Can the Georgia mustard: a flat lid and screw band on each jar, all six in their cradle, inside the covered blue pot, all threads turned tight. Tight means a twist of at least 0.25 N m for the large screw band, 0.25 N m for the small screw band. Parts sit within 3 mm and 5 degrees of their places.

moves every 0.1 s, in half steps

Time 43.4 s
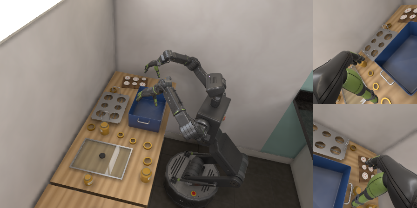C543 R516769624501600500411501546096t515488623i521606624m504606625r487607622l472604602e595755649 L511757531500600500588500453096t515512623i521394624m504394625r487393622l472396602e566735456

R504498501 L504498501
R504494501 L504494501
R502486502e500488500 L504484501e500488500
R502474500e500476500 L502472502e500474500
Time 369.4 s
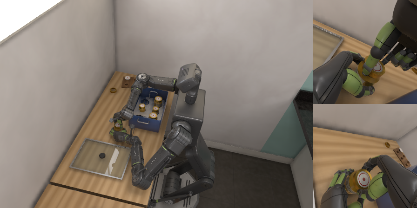C543 R462815529499600500445500584051t511513624i524579626m507580625r490543556l478542551e500752579 L462826529486543589599499516061t514491624i524416625m507414625r490457556l478458551e508799417

hold
L502498500
Lt504473496i499514499m499514498
R502498500500494500500t512533493 Lt501489500i500506500m500506500
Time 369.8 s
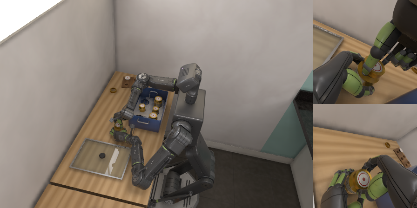C543 R462815529499600500445500583051t512513624i524579626m506580625r490543556l478542551e500752579 L462826529486543589599499516061t514491624i524415625m506414626r490457556l478458551e508799417

R502498500500484500500 Lt500501500i500499500m500499500
R502498500500482500500 Lt500503500i500498500m500498500
R500498500500482500500 Lt500505500i499496500m500496500
R500500502500488500500 Lt500515499i499486499m500487499r500501502l500502503
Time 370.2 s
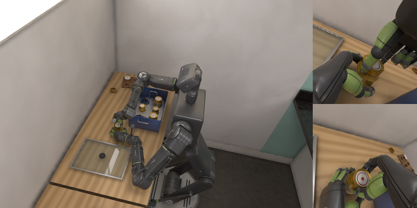C543 R462815529499600500434500575051t522513625i523580626m505577625r490543556l478542551e501751581 L462826529485543589599500516070t514495624i524411626m507410626r490457556l478458551e509799417

Rt500533492i499484497m500488497 Lt501514500i499484499m500485499r500502506l500501503
Lt501509500i500491500m500492500r500501505l501502506
Rt497532492m501488497 Li500499500m499500500r500501503l500501504
Lt500499500r500500502l500500503
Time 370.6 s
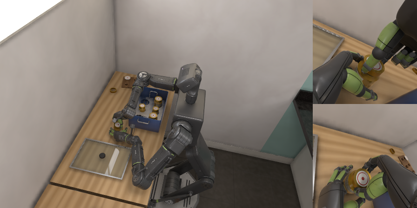C543 R462815529499600499434500575051t520514625i523580625m505578625r490543556l478542551e501751582 L462826529485543589599500517092t515507624i523400625m506400625r490459562l478460557e509799417

Li500502500r500500502l500500502
Lr500500502
Rt499531492m501486496 Lr500500502
Lr500500502l501500501
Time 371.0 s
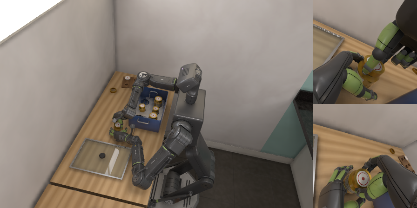C543 R462815529500600500434500575051t517514624i524580625m505579625r490543556l478542551e501751582 L462826529485543589599500517090t515506624i523401625m506401625r490459564l478460558e509799417

hold
Lr500501501
Lr500501501l500501501
R502496500 L502498500
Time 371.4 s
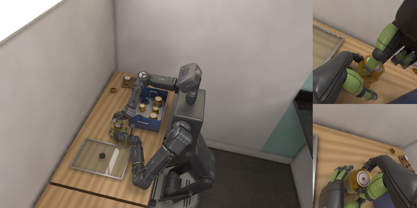C543 R462815529500600500434500575051t515514624i524580625m506579625r490543556l478542551e501751582 L462826529485543589599500517090t515506624i523401625m506401625r490460566l479461559e509799417

R502484500 L504496489
R502468500 L507494476
R502444502500498502500 L510490459
R502422502500494500500e505454513 L512486451
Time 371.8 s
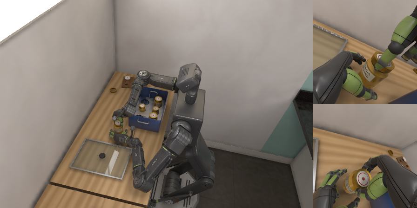C543 R462808529499600499433500574051t515514624i524580625m506579625r490543556l478542551e501748582 L463825523485544589599500517090t515506624i523401625m506401625r490460566l479461560e511798412

R502402502500478500500e509438523 L512488449e517472454
R504394501500460500500e515436536 L511488453e518468460
R501396504500448500500e524438546 L509488465e516472470
R503414505500442498500e529452555 L507498476
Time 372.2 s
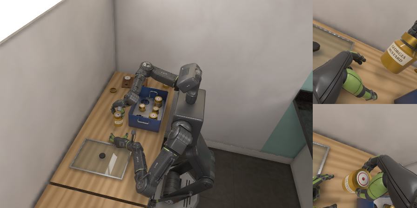C543 R462787529500600500413500550051t515514624i524580625m506579625r490543556l478542551e504735589 L465823513485543589599500517090t515506624i523401625m506401625r490460566l479461560e515792403

R509422514500440500500e535464562 L504496487
R518432527500440500500e543476573 L504496497
R528452547500440500500t501531493m500485496e557492592
R537472564500440500500e570510602
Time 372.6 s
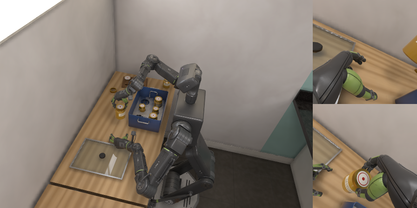C543 R466775536500600500400500507051t515513624i524580625m506579625r490543556l478542551e513730605 L465823512485543589599500517090t515506624i523401625m506401625r490460566l479461560e515791402

R541488571500438500500e583524606
R541496573500438498500e589532596
R543502573500438498500e595532585
R543500571500438500500
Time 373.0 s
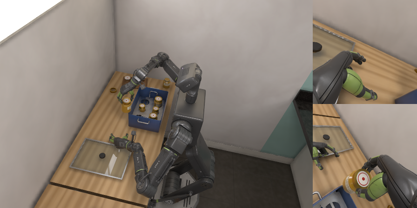C543 R475775552500600500407500463051t515513624i524580625m506579625r490543556l478542551e532736625 L465823513485543589599500517090t515506624i523401625m506401625r490460566l479461560e515791402

R543502571500436500500
R543500571500436500500
R543502571500438500500
R541500571500436500500
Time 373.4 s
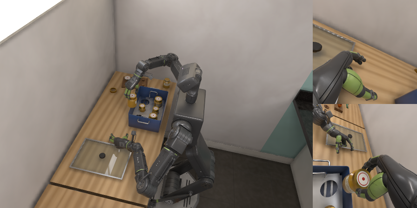C543 R484776567500600499433499426051t515513624i524580625m506579625r490543556l478542551e551742636 L465823513485544589599500517090t515506624i523401625m506401625r490460566l479461560e515791402

R541500571502436500500
R542500569502436500500
R542502569500436498500
R542502569500436498500
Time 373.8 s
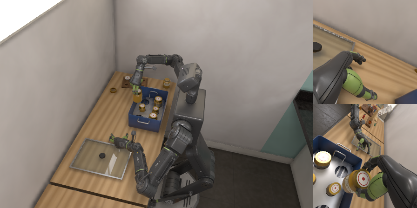C543 R492777582500600499473499404051t515513624i524580625m506579625r490543556l478542551e560746639 L465823513485544589599500517090t515506624i523401625m506401625r490460566l479461560e515791402

R542500569502436500500
R543500571502436500500e506498499
R546502574502442500500
R546504574502448500500
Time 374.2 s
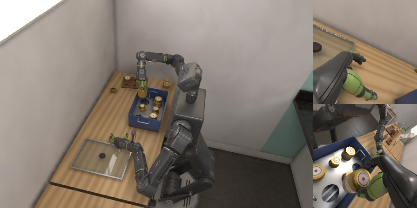C543 R501778598499600499516499401051t515513624i524580625m506579625r490543556l478542551e563746639 L465823513485544589599500517090t515506624i523401625m506401625r490460566l479461560e515791402

R540512565502462498500
R530520549502478498500
R520540529
R508556511
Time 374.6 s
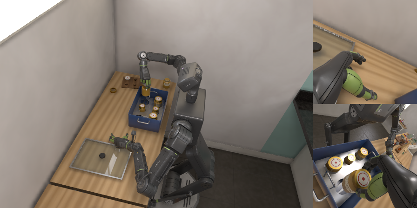C543 R506786608500600499530499405051t515513624i524580625m506579625r490543556l478542551e567748640 L465823513485544589599500517090t515506624i523401625m506401625r490460566l479461560e515791402

R504562499
R502556498502498500500
R502544498
R501532496
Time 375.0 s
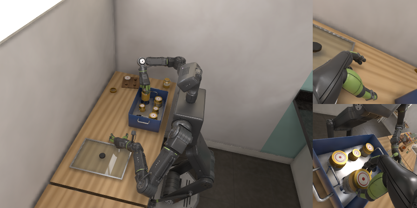C543 R506798608500600500531500405051t515513624i524580625m506579625r490543556l478542551e568750640 L465823513485544589599500517090t515506624i523401625m506401625r490460566l479461560e515791402

R501516496
hold
hold
hold
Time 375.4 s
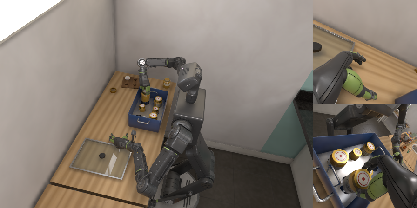C543 R506800608500600500531500405051t515513624i524580625m506579625r490543556l478542551e568751640 L465823513485544589599500517090t515506624i523401625m506401625r490460566l479461560e515791402

hold
hold
R501494496 L501498494
hold
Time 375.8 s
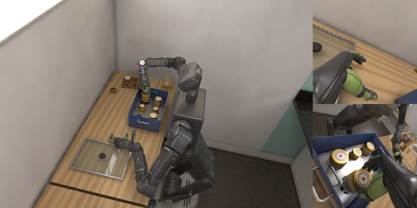C543 R506799608500600500531500405051t515513624i524580625m506579625r490543556l478542551e568751640 L465823512485544589599500517090t515506624i523401625m506401625r490460566l479461560e516791402

hold
hold
R501510496
R501524494
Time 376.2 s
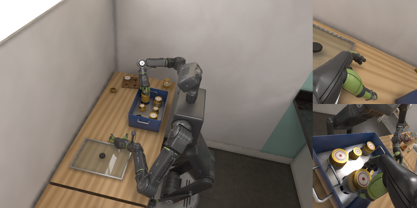C543 R506801607500600500531500405051t515513624i524580625m506579625r490543556l478542551e568751640 L465823512485544589599500517090t515506624i523401625m506401625r490460566l479461560e516791401

R501534496
R502536498
R502532498
R502528498e498500500
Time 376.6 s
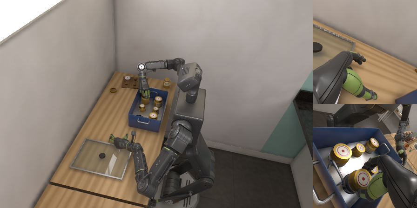C543 R506810607500600500531500405051t515513624i524580625m506579625r490543556l478542551e567753640 L465823512485544589599500517090t515506624i523401625m506401625r490460566l479461560e516791401

R502520498
R502512498
R501504496
hold
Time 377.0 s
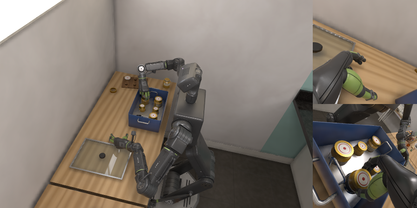C543 R506813607500600500531500405051t515513624i524580625m506579625r490543556l478542551e567753640 L465823512485544589599500517090t515506624i523401625m506401625r490460566l479461560e515791401

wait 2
R502498498t500516498i499492499m500492498
R502498498500502500500t501500500i500500501m500499500
Rt500498500i500502500m500502500
R502498498500500500500t500497500i500504500m500504500
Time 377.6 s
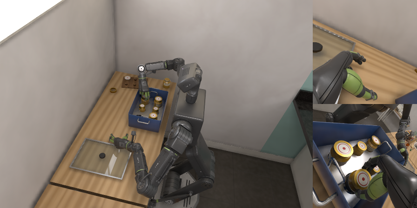C543 R506813607500600500530500405056t515510624i524582626m506581625r490543556l478542551e567753640 L465823512485544589599500517090t515506624i523401625m506401625r490460566l479461560e515791401

Rt500490500i500510500m500510500r500499502l500499501
Rt500488500i500511500m500512500r500498506l501498505
Rt500493500i500506500m500507500r500498506l500499504
Rt500499500r500497504l501498504
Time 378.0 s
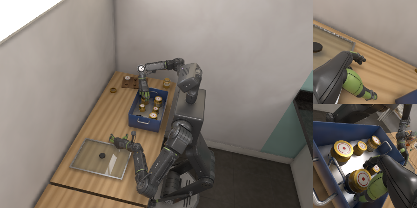C543 R506813607500600500530500405076t515500624i524592626m506592625r490540561l478540555e566753640 L465823512485544589599500517090t515506624i523401625m506401625r490460566l479461560e515791401

Rr500500504l500499504
Rl501499504
R502496500r500501503
R502484500r500500502
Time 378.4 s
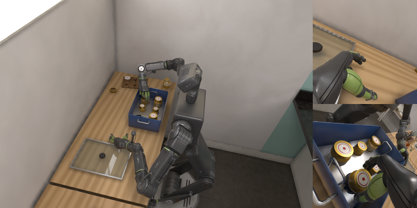C543 R506812607500600500530500405075t515502624i524592626m506592625r490540565l479539559e567753639 L465823512485544589599500517090t515506624i523401625m506401625r490460566l479461560e515791401

R502468498l500500501
R504446497
R504428499
R505422503
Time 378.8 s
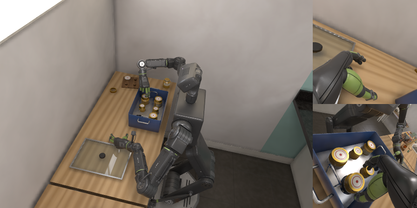C543 R506800607500600500530500405075t515502624i524592626m506592625r490540566l479539560e568751640 L465823512485544589599500517090t515506624i523401625m506401625r490460566l479461560e515791401

R510428508500504500500
R522450526500516500500
R534472546500528500500
R542494559500542500500
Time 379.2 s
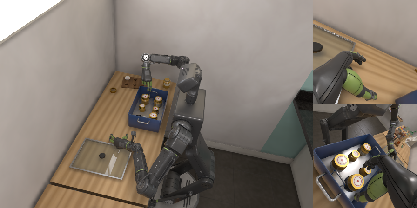C543 R511791615499600500516500401075t515502624i524592626m506592625r490540566l479539560e575749640 L465823512485544589599500517090t515506624i523401625m506401625r490460566l479461560e515791401

R548508564500554500500
R548516568500560500500
R548518568500560500500
R548516568502560500500
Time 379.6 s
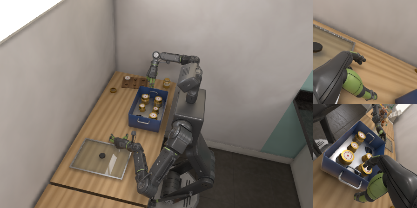C543 R521795630500600500472500404075t515502624i524592626m506592625r490540566l479539560e594746639 L465823512485544589599500517090t515506624i523401625m506401625r490460566l479461560e515791401

R548516566502562500500e578492480
R548516566500562500500
R548516568500560500500
R548518568500560500500
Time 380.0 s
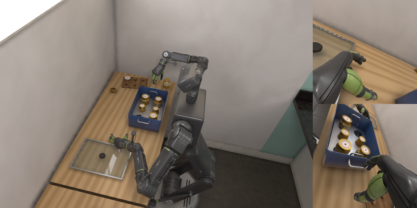C543 R531799645500600500433500426075t515502624i524592626m506592625r490540566l479539560e609744634 L465823512485544589599500517090t515506624i523401625m506401625r490460566l479461560e515791401

R548518568502560500500
R546516568502560500500
R546516568502560500500
R546516566500560500500
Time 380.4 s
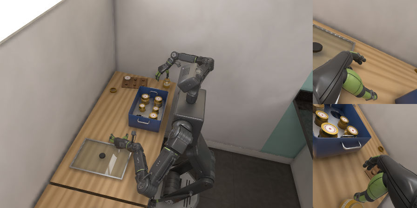C543 R541803660500600500407500463075t515502624i524592626m506592625r490540566l479539560e619741628 L465823512485544589599500517090t515506624i523401625m506401625r490460566l479461560e515791401

R546516564500558500500
R543514561502546500500
R540512555502532500500
R529510543502518500500
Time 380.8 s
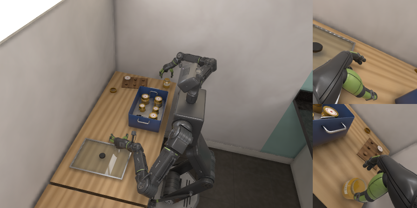C543 R550807673500600500400500493075t515502624i524592626m506592625r490540566l479539560e624740625 L465823512485544589599500517090t515506624i523401625m506401625r490460566l479461560e515791401

R518506529502508502500
R509502513
R505498503500500500500
hold
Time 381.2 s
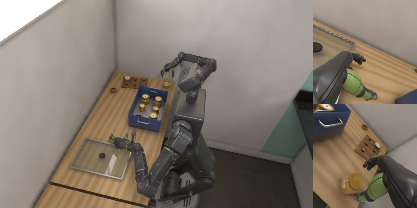C543 R552808676500600500400500495075t515502624i524592626m506592625r490540566l479539560e623741626 L465823512485544589599500517090t515506624i523401625m506401625r490460566l479461560e515791401

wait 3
R498498498
hold
hold
R500498498
hold
hold
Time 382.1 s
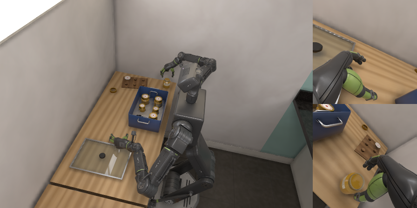C543 R552808676500600500400500495075t515502624i524592626m506592625r490540566l479539560e623741626 L465823512485544589599500517090t515506624i523401625m506401625r490460566l479461560e515791401

R500510498t500503500m500499500
R500524498t501511500i499496500m500495499r500500498l500501499
R502532498t500503500i499500500m500498500r499500500l500501500
R502532498t501511500i499494500m500493500r500500498l500501498
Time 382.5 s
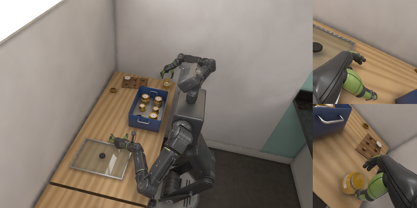C543 R552812676500600500400500495065t515508625i523589626m506588625r490540565l479539559e622742626 L465823512485544589599500517090t515506624i523401625m506401625r490460566l479461560e515791401

R502524498t500496500i500500499m500501501r500500501l500500501
R500516498i501500500
hold
R500500498
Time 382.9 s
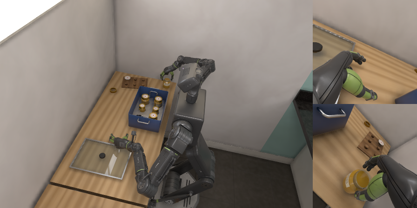C543 R552817676500600500400500495069t515506625i524589626m506589626r490540566l478539560e622743627 L465823512485544589599500517090t515506624i523401625m506401625r490460566l479461560e515791401

hold
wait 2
Rt500505500i500496500m500494500
R502498498500502498500t500511500i500490500m500488500
Rt500511500i500490500m500488500
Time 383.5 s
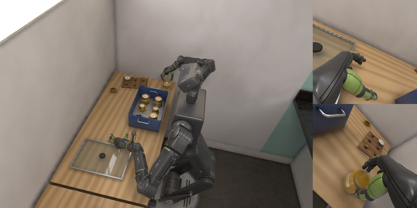C543 R552817676501600500400501496055t515512625i524583626m506581626r490540566l478539560e622743627 L465823512485544589599500517090t515506624i523401625m506401625r490460566l479461560e515791401

R500496498500500500500t500511500i500490500m500487500
Rt500510500i500489500m500494500
R500494498t500508499i499496499m500495498r500500499l501500499
R500480498t501520496i499493498m500490496r500500497l501500497
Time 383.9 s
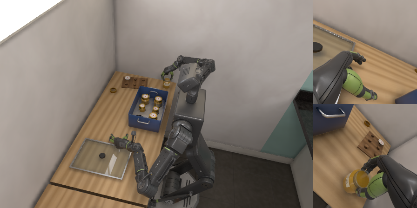C543 R552816676501600500400501495047t515515625i524577626m506577626r490540565l479539559e622743627 L465823512485544589599500517090t515506624i523401625m506401625r490460566l479461560e515791401

R499462496t502530492i498488497m500486494
R497436495r500500497l501500497
R494414489t502531492i498484497m500482495r500500497l501500498
R483402477l500500498
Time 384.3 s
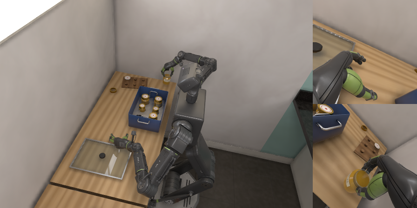C543 R551802675500600500400500496045t516517624i524577625m506576625r490540561l479539556e624740625 L465823512485544589599500517090t515506624i523401625m506401625r490460566l479461560e515791401

R472402461500502500500r500500497l500500498
R458412445500504500500
R448426435500504500500r500501497l500501498
R440442426500504500500
